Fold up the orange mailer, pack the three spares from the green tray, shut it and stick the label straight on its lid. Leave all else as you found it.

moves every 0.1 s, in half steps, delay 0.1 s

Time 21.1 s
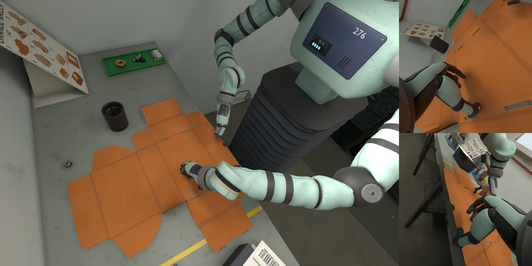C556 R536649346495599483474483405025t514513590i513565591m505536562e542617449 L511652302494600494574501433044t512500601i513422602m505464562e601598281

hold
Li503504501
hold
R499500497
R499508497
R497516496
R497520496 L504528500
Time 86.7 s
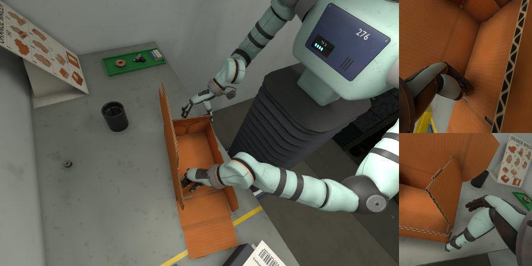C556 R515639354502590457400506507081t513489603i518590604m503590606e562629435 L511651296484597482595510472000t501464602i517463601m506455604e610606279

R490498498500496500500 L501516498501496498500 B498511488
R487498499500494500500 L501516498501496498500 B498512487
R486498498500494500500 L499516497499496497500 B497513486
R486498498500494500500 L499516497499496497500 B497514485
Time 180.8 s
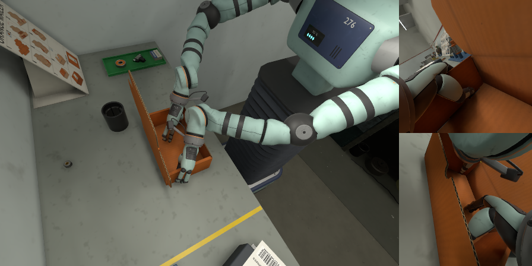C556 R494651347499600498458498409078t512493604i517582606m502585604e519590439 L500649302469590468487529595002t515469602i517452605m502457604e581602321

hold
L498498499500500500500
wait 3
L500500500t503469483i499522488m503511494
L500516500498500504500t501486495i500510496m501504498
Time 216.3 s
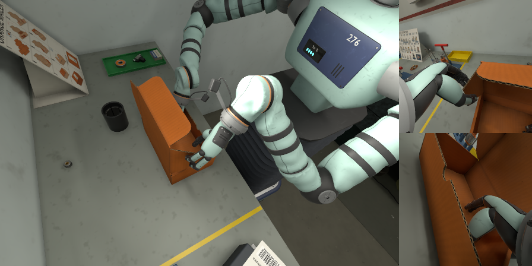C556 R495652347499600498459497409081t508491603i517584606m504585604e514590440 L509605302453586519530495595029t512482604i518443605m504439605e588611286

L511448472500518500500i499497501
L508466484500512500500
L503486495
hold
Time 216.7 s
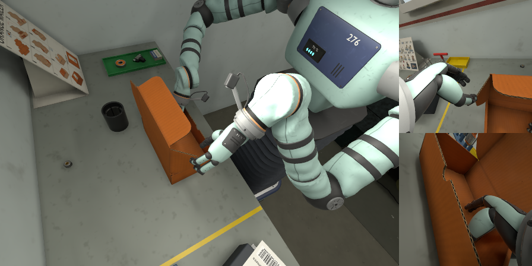C556 R495652347499600498459497409081t508491603i517584606m504585604e514590440 L512595297456586525541495591030t512482604i518439606m504439605e588609283

hold
L492512483507516510500t500502500i500498500m500498500
L487524465514532522500t500508500i500493500m500493500
L489526457515538529500t500513500i500488500m500488500
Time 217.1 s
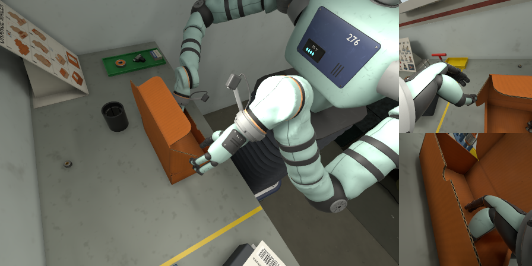C556 R495652347499600498459497409081t509491603i517584606m504585604e514590440 L511596296455584528546495589031t512482604i517439606m503438605e591608278

L490524460516540532500t500512500i500488500m500488500
L486522463516540532500t500508500
L486522463516540532500
L488522464516538532500
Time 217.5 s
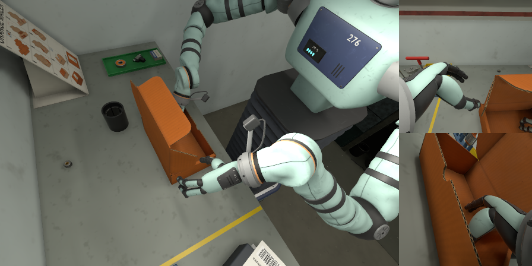C556 R495652347498600498459497409081t508491603i517584606m504585604e514590440 L509601289450571549568497573055t512494604i517426606m503426605e609610267

L487522465516536532500
L485528475514530526500
L481532489510522520500
L477540511506512511500
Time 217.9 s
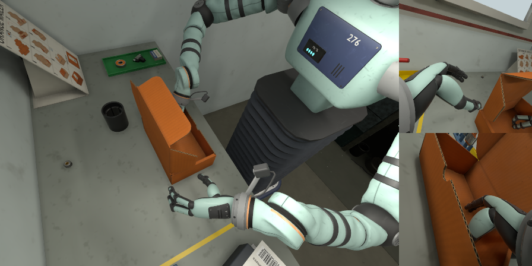C556 R495652347498600498459497409081t508491603i517584606m504585604e514590440 L506606282454552572587509549060t512497604i517425606m503424605e615610265

L475544530502504505500
L478540538501502503500
L483532541
L490522540
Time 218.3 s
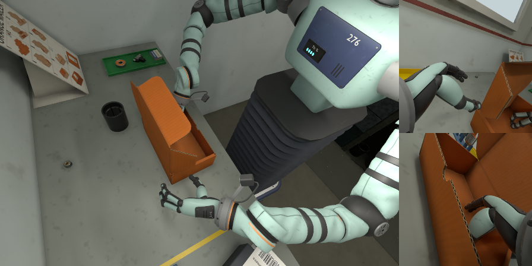C556 R495652347499600498459497409081t508491603i517584606m504585604e514590440 L501615287456547576589513543060t512497604i517425606m503424605e612614271

L494512537
L496504522
hold
L499498502
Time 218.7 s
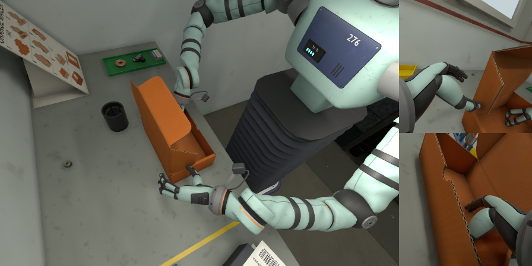C556 R495652347499600498459497409081t508491603i517584606m504585604e514590440 L499619294456547576589513544060t512497604i517425606m503424605e611617274

hold
L500498504t501496500i500501500m500503500
L499496517502500501500t500494500i500503500m500505500
L496492531505500503500t500494500m500505500
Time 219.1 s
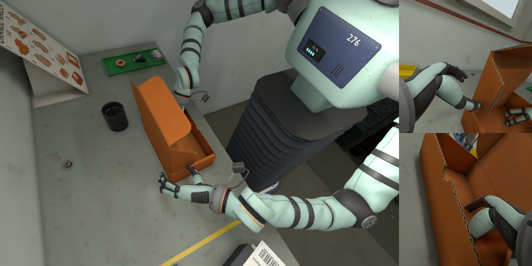C556 R495652347499600498459497409081t508491603i517584606m504585604e514590440 L499619295456547576589513544057t512495604i517425606m503426605e611617275

L495492535508500502500t500494500i500503500m500505500
L491496529509500500500t501495500i500503500m500505500
L487498523511500501500t501495500i500503500m500505500
L484498521512500499500i501504500m500505500
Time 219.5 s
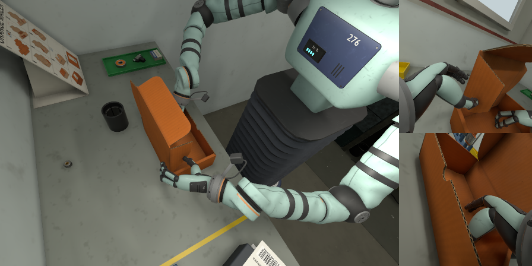C556 R495652347499600498459497409081t508491603i517584606m504585604e514590440 L498618301455542579589511544046t511489604i517429606m504432605e610619278

L479498517512500499500t502496501i501504500m500505500
L475498515510500498500i500504500m500505500
L476500513509498495500t502500500i500505500m500505500
L478500510507498494500t502501500i500505500m500505500
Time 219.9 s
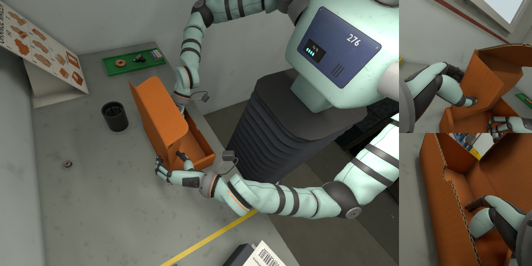C556 R495652347498600498459497409081t508491603i517584606m504585604e514590440 L494618304456536582589507545038t511486605i518433606m504438605e606618280

L480500506504500495500i500506500m500505500
L482502505503500495500i500506500m500505500
L483502503i500506500m500505500
L486502502502498496500i500506500m500505500
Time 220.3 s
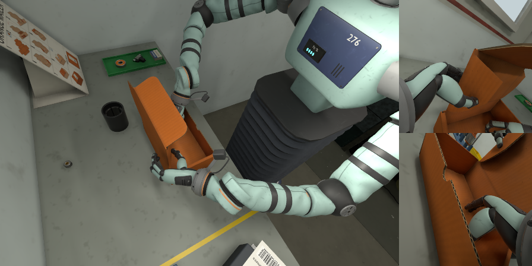C556 R495652347498600498459497409081t508491603i517584606m504585604e514590440 L490618306457534584589502545034t511488605i518440606m504444605e602617281

L486500502502498496500i500506500m500505500
L488500503502500496500i500507500m500505500
L490502502i500507500m500506500
L493502501501498498500i500507500m500506500
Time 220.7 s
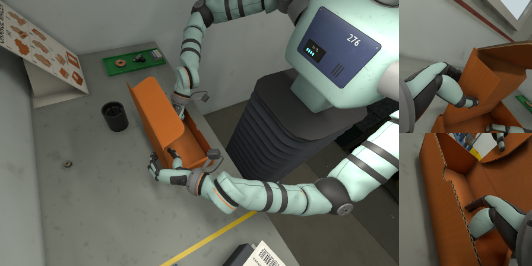C556 R495652347499600498459497409081t508491603i517584606m504585604e514590440 L487618306458534584589499545028t512489605i518447606m504450606e599616282

Li500507500m500506500
L496500503501500498500t500496499m500501499
Lt501485498i499508496m500502498
L497500501t502470492i498515491m500506495
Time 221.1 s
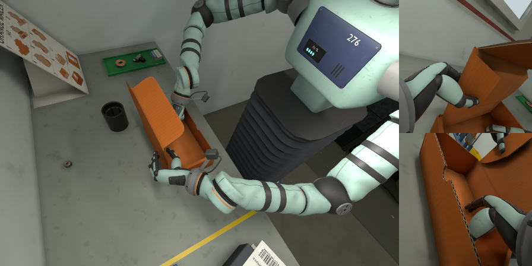C556 R495652347499600498459497409081t508491603i517584606m504585604e514590440 L487619306458534584589497545020t513489605i518455606m504456605e598615282

Lt504459484i498521485m501511493
L498498499t504465483i498519486m501510494
Lt504464482i496523486m502511496
Lt504464481i497525484m502512495
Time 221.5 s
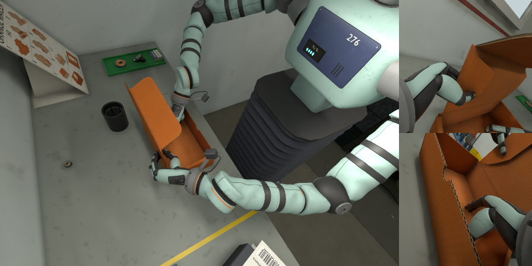C556 R495652347499600498459497409081t508491603i517584606m504585604e514590440 L486619306458534584589497545002t513476603i517461603m503461602e598615282

Li497526484
hold
hold
hold
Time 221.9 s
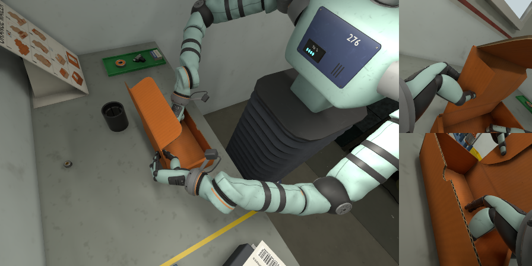C556 R495652347499600498459497409081t508491603i517584606m504585604e514590440 L486619306458534584589497545002t513477604i517462604m504463603e598615282

Rt504509502i500498500m499497501 Lt503468486i498519488m501509494
Rt504523503i500489502m499492502 Lt501489497i499507497m500503498
Rt505541500i500477502m500486501 Lt500501500i500499500m500499500
Rt506554495i499470500m500481500 Lt500501500i500499500m500499500
Ri500475499 Lt500501500i501496501m500498500
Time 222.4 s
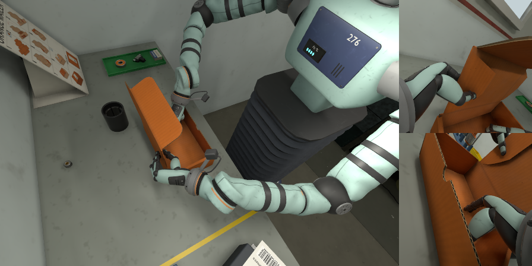C556 R495651347499600498459498409072t509495604i517576608m504582605e514590440 L487619306458534584589497545004t513479604i517462604m503462603e598615282

Rt506544489i500481495m500491499 Lt500500499i501496500m500497500
Rt506530489i500490493m500493499 Lt501502499i501490500m500492500
Rt501486503i501509498m499498502 Lt501507500i501478500m500485501
Rt499474507i501509498m500497501 Lt500512500i500475500m500482502
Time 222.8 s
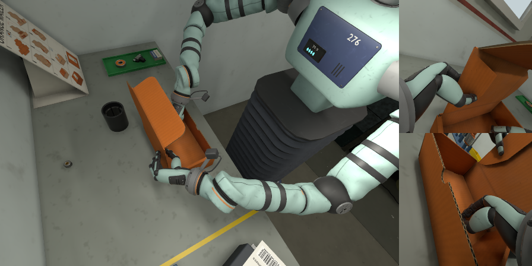C556 R495651347499600497459497409007t513540600i517554607m504565604e514590440 L487619306458534584589497545009t513482604i517461604m504459603e598615282

Rt499472506i502517501m500504502 Lt499517500i500476501m500481502
Rt499470503i502524500m500511502 Lt499521499i500480501m500478501
Rt499463501i501526499m499516501 Lt500523496i500482500m500478500
R499498502500500500500t499460500i500521498m499518501 Lt501520494i500485500m500480500
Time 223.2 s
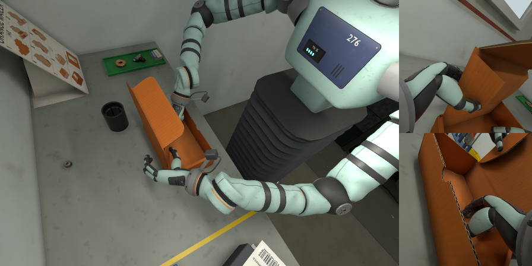C556 R495651347499600497459497409024t514529602i518567604m504564604e514590440 L487619306458534584589497545057t513502604i518430606m503434606e598615282

R499500502t499458498i499503500m499516500
Rt500469495i499493502m500503500 Li500496500
Ri499491502m500496500 Lt501500500
Rt500503500m501494500 Lt501496501
